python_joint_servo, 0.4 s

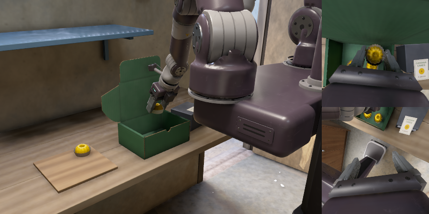R joints 8 4 11 135 34 33 109, 322 -158 324, 6 30 -95, 56 -80 -22, 94. L joints -31 33 66 50 100 -14 103, 528 -27 121, 52 -3 -85, -7 -100 -1, 52. Torso joints 830. Base. Camera -309 658 538, 71 -60 -36, -64 -76 0
right.servo_j([0.143, 0.069, 0.193, 2.365, 0.599, 0.577, 1.897])
right.gripper.move(0.094)
left.servo_j([-0.536, 0.579, 1.155, 0.865, 1.749, -0.245, 1.789])
left.gripper.move(0.052)
torso.move(0.830)
base.move(0.000, 0.000, 0.000)

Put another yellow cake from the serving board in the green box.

right.servo_j([0.142, 0.072, 0.193, 2.362, 0.598, 0.577, 1.899])
left.servo_j([-0.535, 0.686, 1.192, 0.732, 1.704, -0.243, 1.834])
